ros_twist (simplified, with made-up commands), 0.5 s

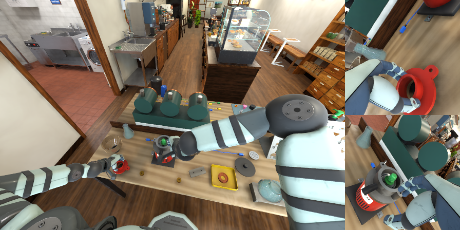R 417 71 1032, -2 12 -99, 94 33 2, 49, tips 12 8 104, 20 70 105, 5 70 105, -8 34 55. L 361 386 841, -1 0 -100, -100 5 1, 44, tips 12 -11 105, 20 -68 105, 5 -68 105, -8 -34 50. Base. Head 10 45. Camera 134 17 1564, 70 12 -71, 17 -98 0

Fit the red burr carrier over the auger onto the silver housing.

right_twist: {linear: {x: -0.077, y: -0.064, z: -0.170}, angular: {x: 0.09, y: 0.05, z: -0.15}}
right_gripper: {position: 0.049}
right_thumb: {thumb_x: 0.000, thumb_y: 0.000, thumb_z: 0.000}
right_index: {index_x: 0.000, index_y: 0.000, index_z: 0.000}
right_middle: {middle_x: 0.000, middle_y: 0.000, middle_z: 0.000}
right_ring: {ring_x: 0.000, ring_y: 0.000, ring_z: 0.000}
left_twist: {linear: {x: 0.023, y: -0.042, z: 0.116}, angular: {x: -0.01, y: 0.00, z: -0.10}}
left_gripper: {position: 0.030}
left_thumb: {thumb_x: 0.000, thumb_y: 0.000, thumb_z: 0.000}
left_index: {index_x: 0.000, index_y: 0.000, index_z: 0.000}
left_middle: {middle_x: 0.000, middle_y: 0.000, middle_z: 0.000}
left_ring: {ring_x: 0.000, ring_y: -0.001, ring_z: -0.003}
cmd_vel: {linear: {x: 0.000, y: 0.000}, angular: {z: 0.000}}
head: {pan: 0.00, tilt: 0.00}
